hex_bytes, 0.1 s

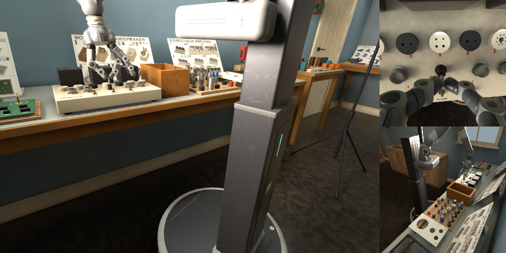R -330 142 824, 8 100 3, 87 -9 49, 1, tips 0 -12 175, 30 96 176, 0 12 178, -30 95 176. Base. Camera 1086, 1 41 91, 100 -4 0

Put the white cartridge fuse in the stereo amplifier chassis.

8057FE81880B7FD801FFF800800800800800800800800800800800800800800800
